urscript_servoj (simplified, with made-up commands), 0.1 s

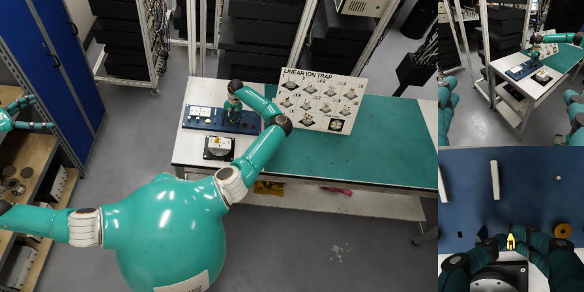R joints 72 79 -66 84 -87 82 -45, 490 -433 59, -1 0 -100, -40 -92 0, 5, tips 0 -13 146, 12 8 147, -12 11 147. L joints 49 70 23 93 -57 93 -113, 419 318 450, 35 -87 -34, -92 -38 2, 126, tips 0 75 145, 12 -74 147, -12 -74 147. Torso joints 477. Base. Camera -393 -2 1272, 51 -22 -83, -32 -95 5
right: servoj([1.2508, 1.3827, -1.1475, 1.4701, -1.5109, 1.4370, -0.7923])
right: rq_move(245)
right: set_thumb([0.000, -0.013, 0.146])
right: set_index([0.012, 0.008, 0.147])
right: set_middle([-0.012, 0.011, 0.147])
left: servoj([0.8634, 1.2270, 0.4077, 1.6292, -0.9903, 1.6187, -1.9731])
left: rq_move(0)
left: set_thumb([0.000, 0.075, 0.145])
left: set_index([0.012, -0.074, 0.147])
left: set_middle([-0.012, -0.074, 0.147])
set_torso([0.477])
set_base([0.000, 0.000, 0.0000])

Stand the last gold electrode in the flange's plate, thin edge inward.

right: rq_move(255)
right: set_thumb([0.000, -0.002, 0.141])
right: set_index([0.012, 0.002, 0.144])
right: set_middle([-0.012, 0.003, 0.143])
